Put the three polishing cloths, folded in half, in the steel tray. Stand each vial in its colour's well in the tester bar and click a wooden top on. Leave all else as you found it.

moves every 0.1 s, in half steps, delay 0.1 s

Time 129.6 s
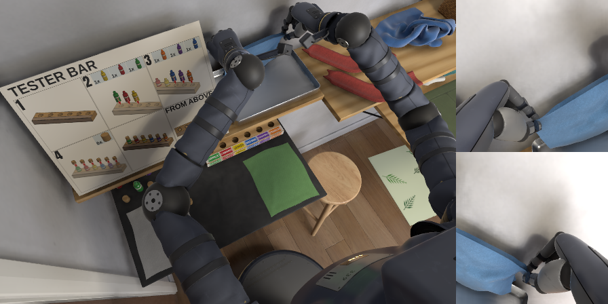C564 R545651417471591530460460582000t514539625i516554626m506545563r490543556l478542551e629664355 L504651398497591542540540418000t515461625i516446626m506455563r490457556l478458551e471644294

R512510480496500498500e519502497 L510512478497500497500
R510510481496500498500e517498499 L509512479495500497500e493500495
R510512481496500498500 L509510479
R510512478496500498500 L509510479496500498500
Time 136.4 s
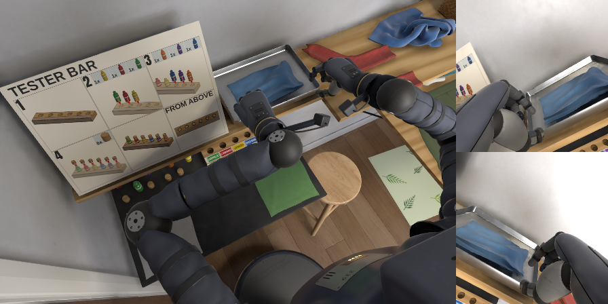C564 R563661376472591530459460582013t515527624i515567625m506544574r490540566l479539560e656670343 L521660355497590543541540418013t515473624i515433625m507457574r490460566l478461559e461654284

R504562473491500495500 L505562472489500496500e493528485
R500568482488500495500 L503568482486500493500e494530484
R500570484486500496500 L500572484486500493500e495536481
R503572485485500494500 L500572484488500495500e497536481
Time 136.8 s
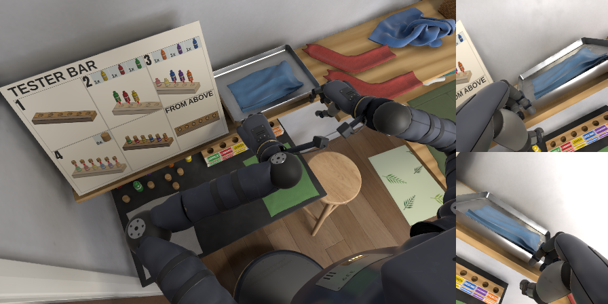C564 R564673370474593525459466585013t515527624i515567625m506544574r490540566l479539560e659673339 L522672350500593536542533415013t515473624i515433625m507457574r490460566l478461559e460659282

R503572485486498493500 L503572485488500495500e497536481
R501572486488498495500 L501572486486500493500e499534480
R504574489488500495500 L502572490488500495500e499534480
R504574492489502496500 L503572495491500495500e503532482
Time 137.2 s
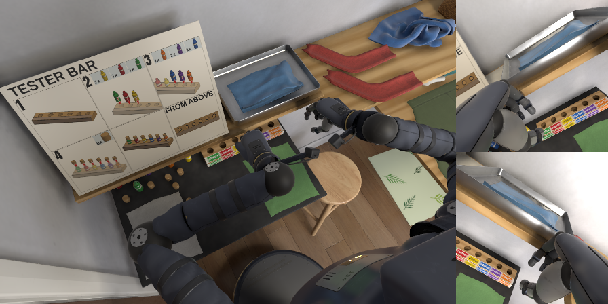C564 R564689366478596514457477587013t515527624i515567625m506544574r490540566l479539560e662677335 L523689346504596527543523413013t515473624i515433625m507457574r490460566l478461559e460667277

R505574493491502495500 L506574495491502495500e504530483
R506572495491500495500 L506574495489502496500
R507574496491500495500 L506574498490500498500
R507574496492502496500 L504574499490500498500
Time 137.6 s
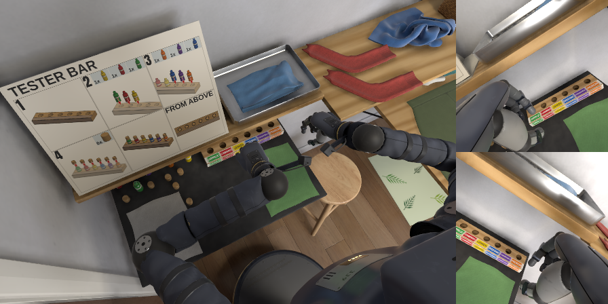C564 R566708364482598506457487589013t515527624i515567625m506544574r490540566l479539560e664682329 L524708344507598518543513411013t515473624i515433625m507457574r490460566l478461559e461676273

R507574496492502496500 L507572499491502495500e509524489
R509574498491502495500 L508572501492502496500e509522492
R513572500492502496500 L511572501493500498500e516526494
R515572503496500498500 L514572504495500497500e519528495
